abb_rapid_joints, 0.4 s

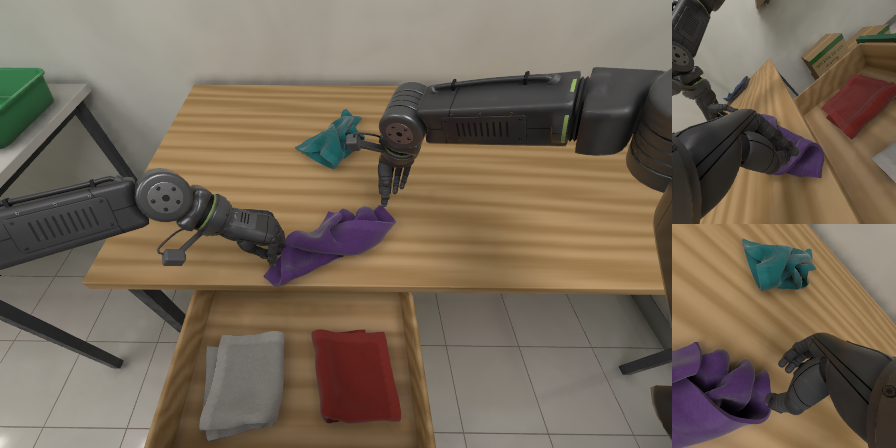R joints 102 26 -117 88 85 -63 72, 557 -96 866, -35 3 -94, 93 -11 -35, 38, tips 13 14 104, 18 64 105, 4 65 106, -11 65 102, -23 66 92. L joints 72 60 -89 116 106 -43 -45, 418 115 852, 1 -15 -99, -7 99 -15, 0, tips 12 -43 100, 22 -40 105, 3 -39 105, -10 -42 102, -23 -44 92. Torso joints 660. Base. Head 0 52. Camera 129 1 1323, 61 0 -79, 0 -100 0
T_ROB_R: MoveAbsJ [101.6,25.9,-116.7,88.5,84.6,-63.4,71.5], vmax, fine, tool0;
T_ROB_R: g_MoveTo 37.7;
T_ROB_R: Set_thumb [12.5,14.3,104.2];
T_ROB_R: Set_index [17.6,64.5,105.2];
T_ROB_R: Set_middle [3.5,64.8,105.5];
T_ROB_R: Set_ring [-10.6,64.9,102.3];
T_ROB_R: Set_little [-23.1,66.3,91.8];
T_ROB_L: MoveAbsJ [72.2,60.2,-89.1,116.0,106.1,-43.3,-44.6], vmax, fine, tool0;
T_ROB_L: g_MoveTo 0.0;
T_ROB_L: Set_thumb [11.9,-43.1,100.2];
T_ROB_L: Set_index [21.8,-39.8,104.8];
T_ROB_L: Set_middle [2.8,-39.3,104.6];
T_ROB_L: Set_ring [-10.3,-42.2,102.3];
T_ROB_L: Set_little [-22.8,-43.6,91.6];
Set_torso [660.0];
Set_base [0.0,0.0,0.0];
Set_head [0.0,52.1];

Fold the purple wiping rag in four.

T_ROB_R: MoveAbsJ [98.1,26.2,-116.0,87.0,84.8,-60.2,60.6], vmax, fine, tool0;
T_ROB_R: Set_thumb [12.6,14.0,104.2];
T_ROB_R: Set_index [17.6,65.0,105.1];
T_ROB_R: Set_ring [-10.5,65.1,102.3];
T_ROB_R: Set_little [-23.2,66.4,91.8];
T_ROB_L: Set_thumb [7.0,-39.4,101.2];
T_ROB_L: Set_index [22.5,-42.0,105.8];
T_ROB_L: Set_middle [2.5,-40.5,105.3];
T_ROB_L: Set_ring [-10.3,-41.9,102.5];
T_ROB_L: Set_little [-22.7,-43.7,91.6];
Set_base [-0.1,-0.1,0.0];
Set_head [0.1,52.1];
